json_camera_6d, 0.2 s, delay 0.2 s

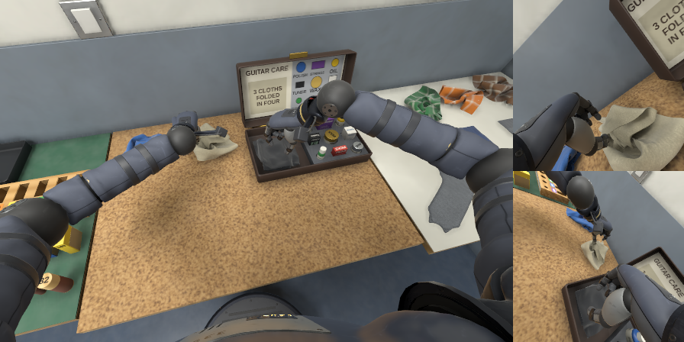R 63 -69 636, 0 58 82, -82 -47 33, 21, tips 15 22 124, 15 72 125, 6 44 75, -10 40 66, -21 39 59. L -206 -131 769, -7 24 97, 19 96 -22, 17, tips 15 -24 124, 15 -70 125, 6 -43 75, -10 -40 67, -21 -39 59. Base. Head -8 55. Camera 627, 0 -57 -82
{"right": {"position": [0.063, -0.069, 0.636], "rotation": [-0.570, 0.672, -0.473, -0.822, -0.466, 0.327], "gripper": 0.021, "thumb": [0.015, 0.022, 0.124], "index": [0.015, 0.072, 0.125], "middle": [0.006, 0.044, 0.075], "ring": [-0.010, 0.040, 0.066], "little": [-0.021, 0.039, 0.059]}, "left": {"position": [-0.206, -0.131, 0.769], "rotation": [0.978, -0.171, 0.116, 0.193, 0.956, -0.219], "gripper": 0.017, "thumb": [0.015, -0.024, 0.124], "index": [0.015, -0.070, 0.125], "middle": [0.006, -0.043, 0.075], "ring": [-0.010, -0.040, 0.067], "little": [-0.021, -0.039, 0.059]}, "base": [0.000, 0.000, 0.000], "head": [-0.140, 0.958]}

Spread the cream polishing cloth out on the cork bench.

{"right": {"position": [0.063, -0.069, 0.636], "rotation": [-0.568, 0.673, -0.474, -0.823, -0.464, 0.328], "gripper": 0.021, "thumb": [0.015, 0.022, 0.124], "index": [0.015, 0.072, 0.125], "middle": [0.006, 0.043, 0.075], "ring": [-0.010, 0.040, 0.066], "little": [-0.021, 0.039, 0.059]}, "left": {"position": [-0.206, -0.131, 0.774], "rotation": [0.979, -0.171, 0.115, 0.193, 0.957, -0.218], "gripper": 0.017, "thumb": [0.015, -0.025, 0.124], "index": [0.015, -0.070, 0.125], "middle": [0.006, -0.043, 0.075], "ring": [-0.010, -0.040, 0.066], "little": [-0.021, -0.039, 0.059]}, "base": [0.000, 0.000, 0.000], "head": [-0.143, 0.957]}
